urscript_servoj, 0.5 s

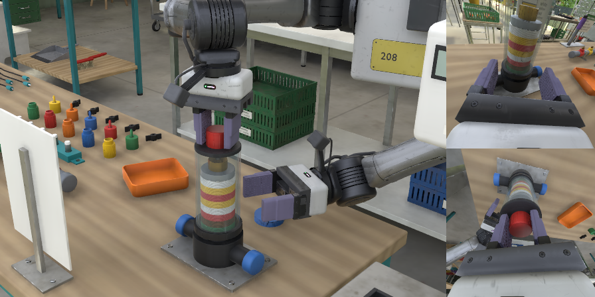R joints 94 28 -84 71 91 -98 -143, 638 -179 223, 0 0 -100, 12 -99 0, 35. L joints 89 5 -126 92 -32 -56 -46, 582 -132 100, 75 -66 0, -66 -75 0, 74. Torso joints 282. Base. Camera 1366 241 582, -79 -45 -41, -49 87 0
servoj([1.6444, 0.4834, -1.4717, 1.2451, 1.5943, -1.7158, -2.4950]) # right
rq_move(161) # right
servoj([1.5503, 0.0924, -2.1986, 1.6133, -0.5531, -0.9852, -0.7942]) # left
rq_move(54) # left
set_torso([0.282])
set_base([0.000, 0.000, 0.0000])

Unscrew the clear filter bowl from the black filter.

servoj([1.6463, 0.4850, -1.4742, 1.2539, 1.5898, -1.7181, -2.4887]) # right
rq_move(120) # right
set_base([0.000, 0.000, -0.0003])
